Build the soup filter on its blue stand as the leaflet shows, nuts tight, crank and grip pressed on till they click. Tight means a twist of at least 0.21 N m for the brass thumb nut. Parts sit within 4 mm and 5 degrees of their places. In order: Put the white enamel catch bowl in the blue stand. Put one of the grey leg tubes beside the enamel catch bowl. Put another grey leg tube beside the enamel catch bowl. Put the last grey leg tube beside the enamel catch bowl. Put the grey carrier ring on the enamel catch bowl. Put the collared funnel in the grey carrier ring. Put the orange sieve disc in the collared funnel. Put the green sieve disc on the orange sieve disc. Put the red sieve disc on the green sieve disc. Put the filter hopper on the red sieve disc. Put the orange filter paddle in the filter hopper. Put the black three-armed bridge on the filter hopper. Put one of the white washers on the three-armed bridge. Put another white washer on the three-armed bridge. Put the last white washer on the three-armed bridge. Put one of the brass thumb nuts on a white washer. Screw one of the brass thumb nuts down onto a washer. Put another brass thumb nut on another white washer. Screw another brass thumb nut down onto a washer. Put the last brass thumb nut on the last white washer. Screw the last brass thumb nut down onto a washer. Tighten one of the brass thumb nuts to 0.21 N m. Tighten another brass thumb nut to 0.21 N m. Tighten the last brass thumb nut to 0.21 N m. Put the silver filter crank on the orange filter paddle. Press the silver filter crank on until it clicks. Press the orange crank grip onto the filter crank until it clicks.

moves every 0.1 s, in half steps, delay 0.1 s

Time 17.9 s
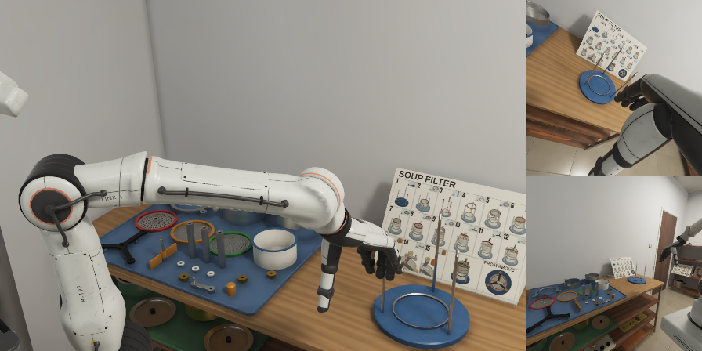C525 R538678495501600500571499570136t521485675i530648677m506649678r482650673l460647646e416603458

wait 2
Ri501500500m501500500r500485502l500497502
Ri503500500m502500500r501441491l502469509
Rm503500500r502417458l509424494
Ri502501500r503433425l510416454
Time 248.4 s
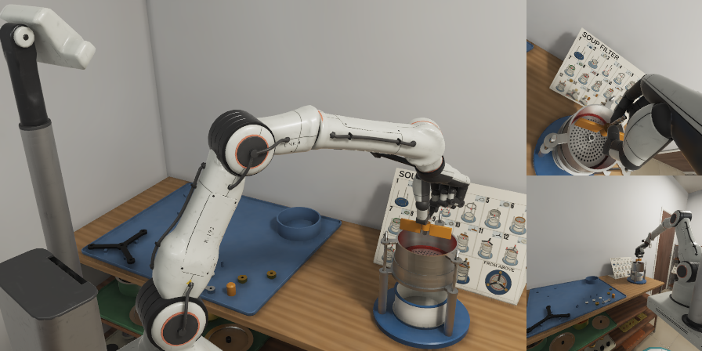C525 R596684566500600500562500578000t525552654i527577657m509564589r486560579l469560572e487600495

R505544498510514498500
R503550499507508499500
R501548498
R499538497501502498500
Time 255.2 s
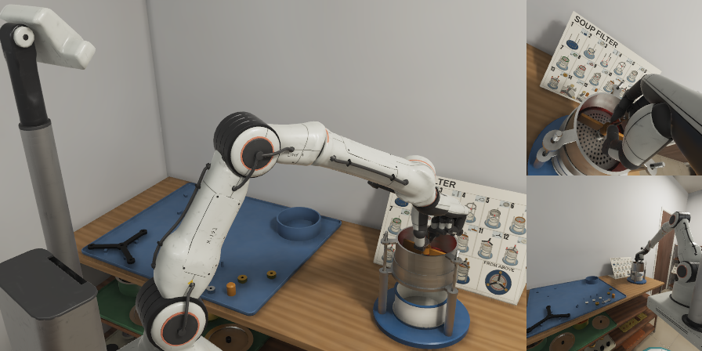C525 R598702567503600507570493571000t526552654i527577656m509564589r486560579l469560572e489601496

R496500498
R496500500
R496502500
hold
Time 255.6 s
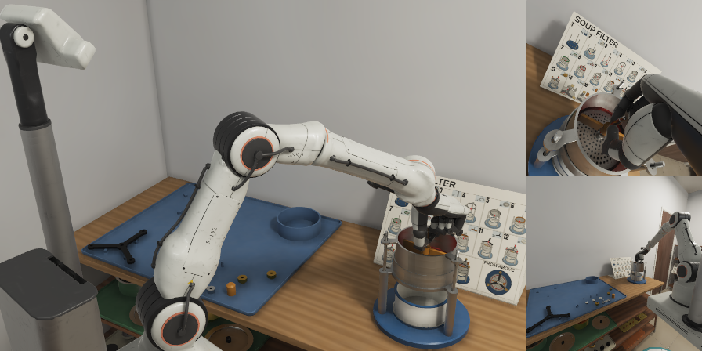C525 R598702567503600507570493571000t526552654i527577656m509564589r486560579l469560572e489601496

R498504499
R498506499
R496504498
R494502500
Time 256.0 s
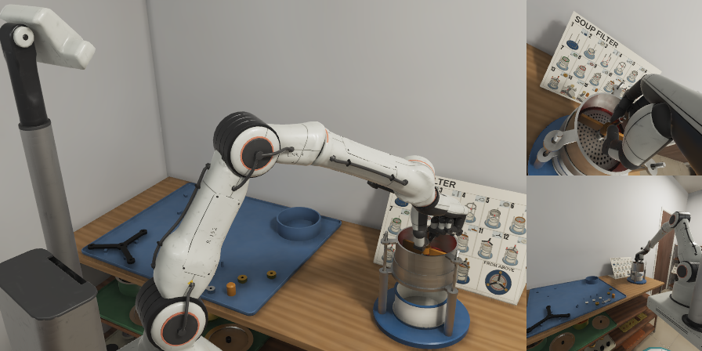C525 R598702567503600507570493571000t526552654i527577656m509564589r486560579l469560572e489601496

R496502500
hold
R498504499
hold
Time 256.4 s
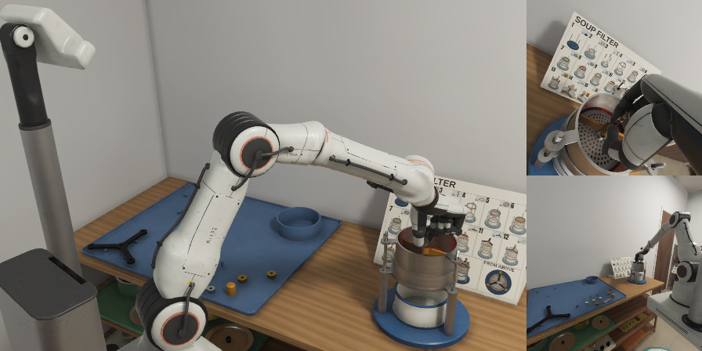C525 R598702567503600507570493571000t526552654i527577656m509564589r486560579l469560572e489601496

R496506498
R496504500
R496502500
hold
hold
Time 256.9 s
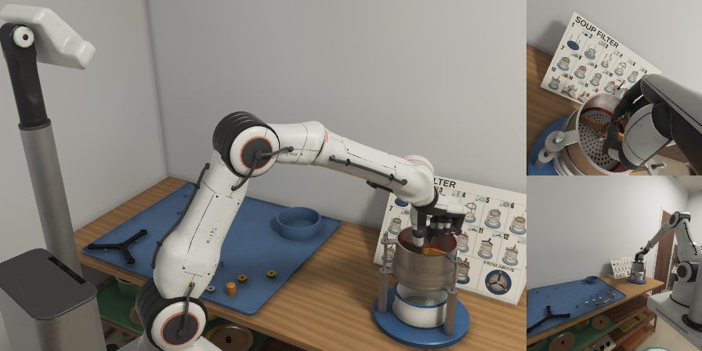C525 R597702567503600507570493571000t526552654i527577656m509564589r486560579l469560572e489601496

R499504497
R499506497
R496506498
R496504500
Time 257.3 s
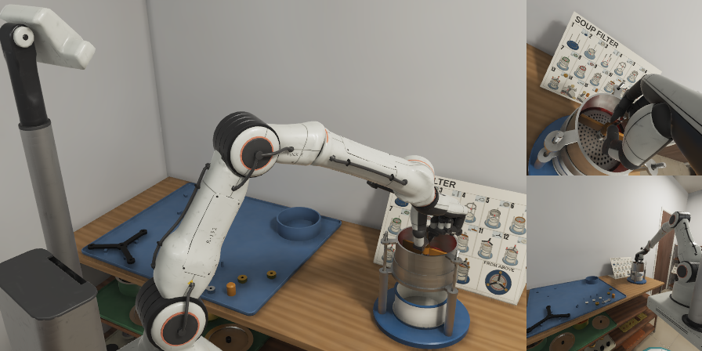C525 R598702567503600507570493571000t526552654i527577656m509564589r486560579l469560572e489601496

R497502501
hold
R498504499
hold
R498506499t500510496
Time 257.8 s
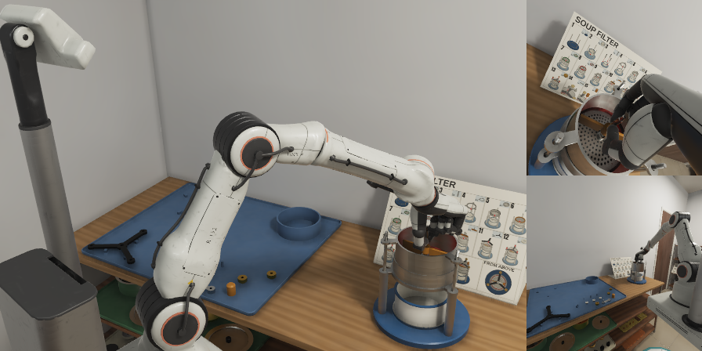C525 R598702567503600507570493571000t526552654i527577656m509564589r486560579l469560572e489601496

hold
R497502503
R498502499
hold
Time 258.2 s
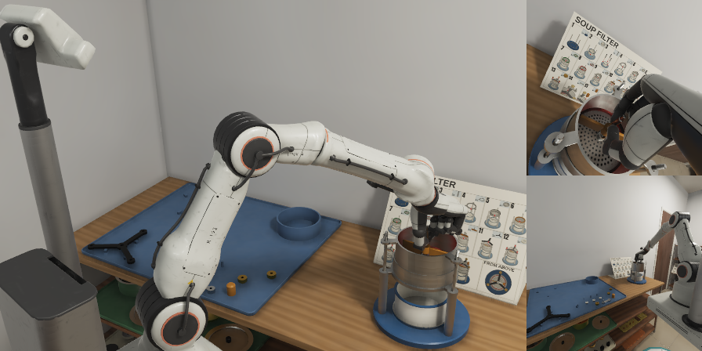C525 R598702568503600507570493572000t525552654i527577656m509564589r486560579l469560572e489601496

hold
hold
R498504499
hold
R499502502
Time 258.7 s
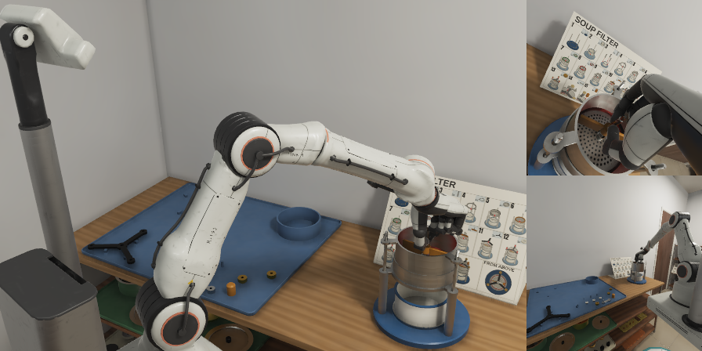C525 R598702567503600507570493571000t525552654i527577656m509564589r486560579l469560572e489601496

R501500503
hold
R501498498
hold
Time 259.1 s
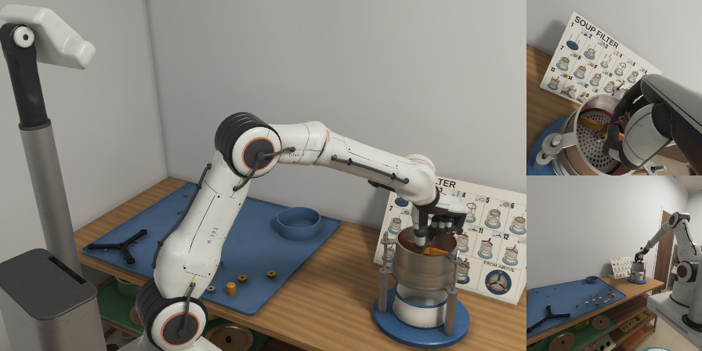C525 R598702568503600507570493572000t525552654i527577656m509564589r486560579l469560572e490601497

R499498497
R500496496
R500498496
R499500497
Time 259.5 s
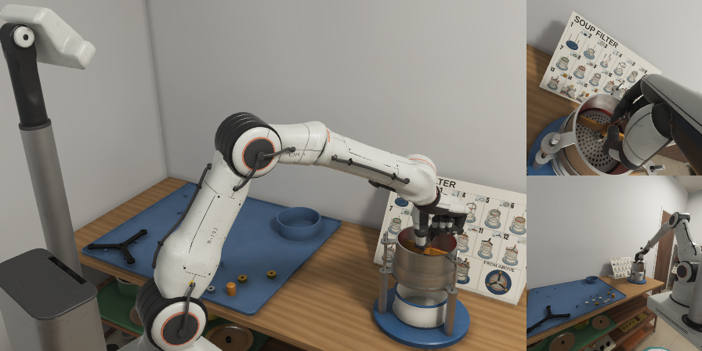C525 R599702567503600507570493572000t525552654i527577656m509564589r486560579l469560572e490601496

R498502499
R498504499
hold
hold
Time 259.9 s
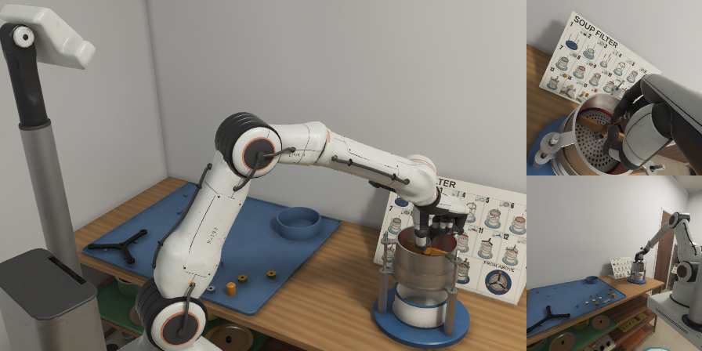C525 R599702567503600507570493571000t525552654i527577656m509564589r486560579l469560572e490601496

hold
R498500495
hold
R497500497
R495498496
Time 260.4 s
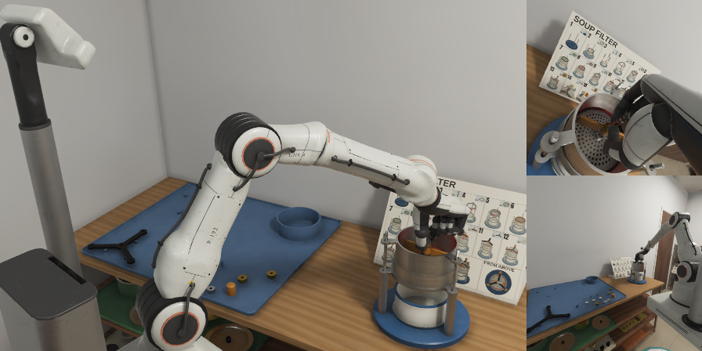C525 R599702567503600507570493571000t525552654i527577656m509564589r486560579l469560572e490601496

R497498497
R497496497
hold
R498498499
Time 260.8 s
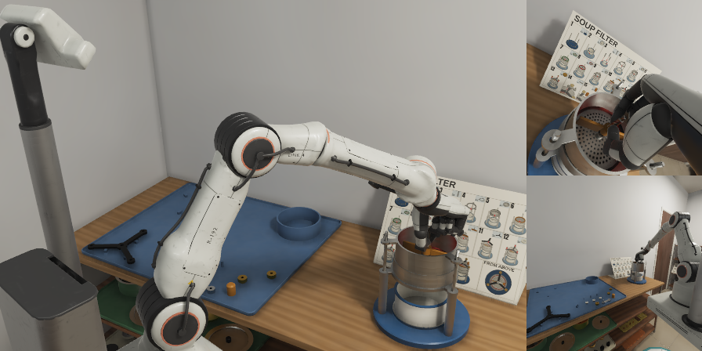C525 R598702566503600507570493571000t525552654i527577656m509564589r486560579l469560572e489601496

R498502499
R498504499
R499504497
R499506497
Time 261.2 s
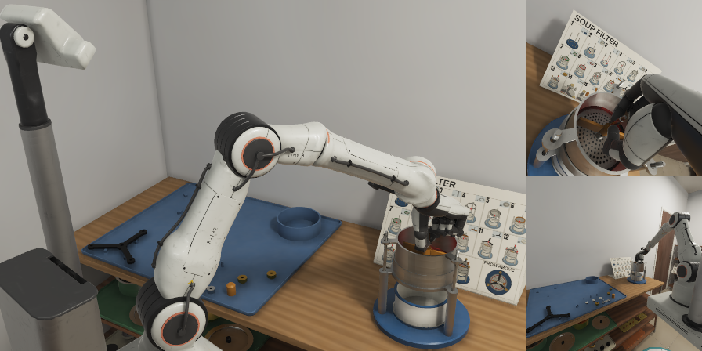C525 R598703566503600507570493572000t525552654i527577656m509564589r486560579l469560572e489601496

R498504499
R498504499
R498504499
R498504499
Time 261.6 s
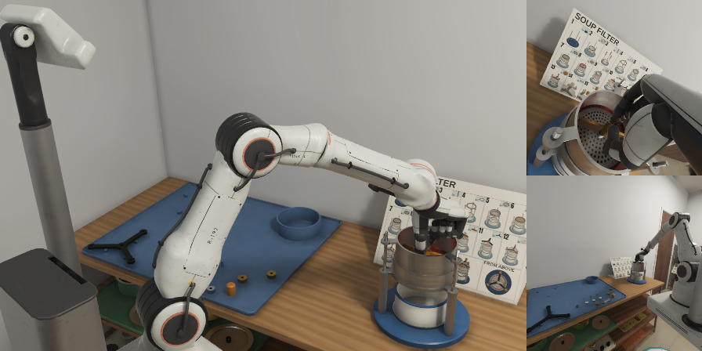C525 R598704566503600507570493572000t525552654i527577656m509564589r486560579l469560572e490601496

R498504499
R498506499
R498506499
R498506499
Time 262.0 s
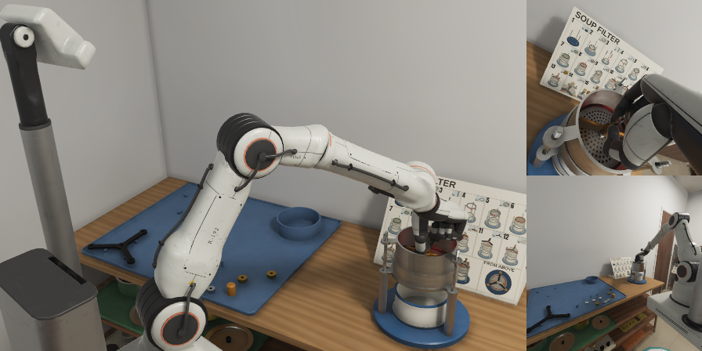C525 R598706567503600507570493571000t525552654i527577656m509564589r486560579l469560572e490602497

hold
R497508497
hold
R498506499
R498506499499500502500
